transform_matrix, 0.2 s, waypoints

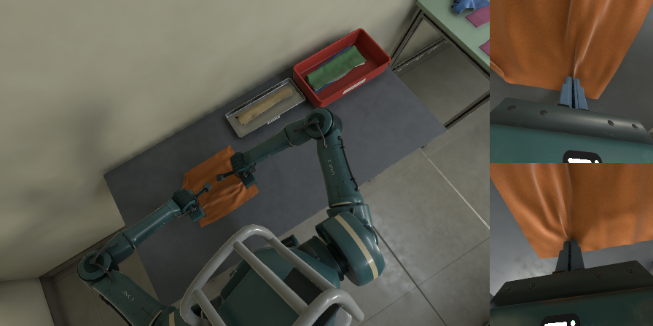R 419 -105 13, 0 0 -100, 100 3 0, 2. L 408 113 13, 0 -1 -100, -100 -2 0, 2. Base. Camera 124 -43 1133, 30 -8 -95, -50 -86 -9
right matrix: -0.029 1.000 0.001 0.419 1.000 0.029 0.003 -0.105 0.003 0.001 -1.000 0.013; gripper: 0.002
left matrix: 0.020 -1.000 0.004 0.408 -1.000 -0.020 -0.014 0.113 0.014 -0.004 -1.000 0.013; gripper: 0.002
base: 0.000 0.000 0.000

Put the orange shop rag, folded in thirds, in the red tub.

right matrix: -0.030 1.000 -0.003 0.419 1.000 0.030 0.001 -0.106 0.001 -0.003 -1.000 0.013; gripper: 0.001
left matrix: 0.020 -1.000 0.003 0.408 -1.000 -0.020 -0.014 0.113 0.014 -0.002 -1.000 0.012; gripper: 0.001
